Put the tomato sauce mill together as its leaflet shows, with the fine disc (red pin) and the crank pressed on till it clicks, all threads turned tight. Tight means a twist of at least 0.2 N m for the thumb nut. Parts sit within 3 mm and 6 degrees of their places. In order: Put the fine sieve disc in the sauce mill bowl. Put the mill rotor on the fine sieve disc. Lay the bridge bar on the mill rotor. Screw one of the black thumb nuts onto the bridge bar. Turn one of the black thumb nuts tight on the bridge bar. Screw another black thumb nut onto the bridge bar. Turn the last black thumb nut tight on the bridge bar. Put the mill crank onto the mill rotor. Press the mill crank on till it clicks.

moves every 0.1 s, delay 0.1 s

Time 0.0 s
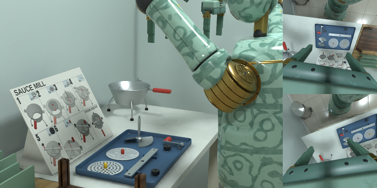C515 R564552666500600501450500413110e622527698 L513552629500600500450500413110e506514559

hold
R501496499 L501496499
R501489499e502490498 L502489499e505488498
R502481499e504479496 L502481499e508479498
R502477499e506473494 L502476499e508476498
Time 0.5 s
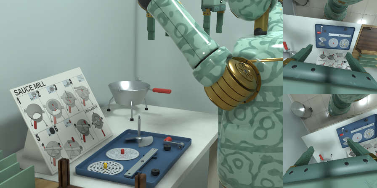C515 R564548666500600501450500413110e623522696 L513547629500600500450500413110e508509558

R501477499e507472493 L500477499e507477499
R499481500e506474494 L499482500e505479499
R498489501e504482496 L498490501e502487500
R499497501e502493498
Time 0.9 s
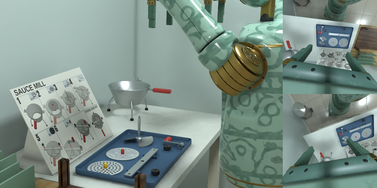C515 R564540666500600500450500413110e625511694 L513539628500600500450500413110e511500558

hold
hold
hold
hold
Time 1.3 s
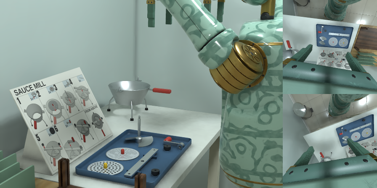C515 R564540666500600500450500413110e625511694 L513539629500600500450500413110e511501558

B500499502
L500500500 B498495509
B496489520
B495483532
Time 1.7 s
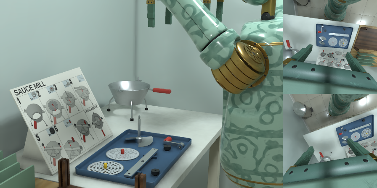C515 R562540666500600501453501412110e624511696 L513540627500600500453500412110e513501557

B493478543
B492473552
B491468560
B490464567
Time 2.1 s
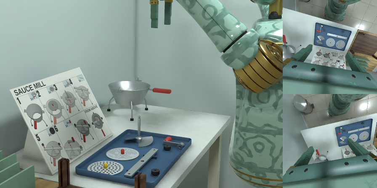C515 R556540668500600501467501405110e612511707 L514540622500600500467500405110e525501553

B489462571
B489460575
B489459577
B488458577
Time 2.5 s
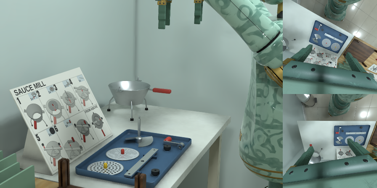C515 R547540669500600501493501400110e593511720 L517540614500600500493500400110e543501550

B489460575
B490463570
B490465564
B491469558
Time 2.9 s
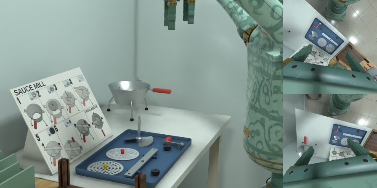C515 R538540669500600500514501401110e573511728 L521540609500600500514500401110e560501551

B492473550
B493479539
B495484530
B497491518
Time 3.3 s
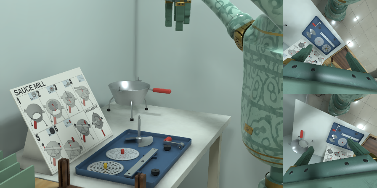C515 R534540668500600500524500403110e560511731 L524539606500600500524500403110e570501553

hold
hold
hold
hold
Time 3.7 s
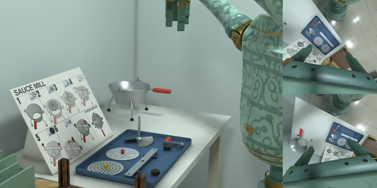C515 R534540667500600500525500403110e559511731 L524540606500600500525500403110e571501554

R500501500500501500460
R497506497500508500460
R493512494500515500460
R487522489500518500464
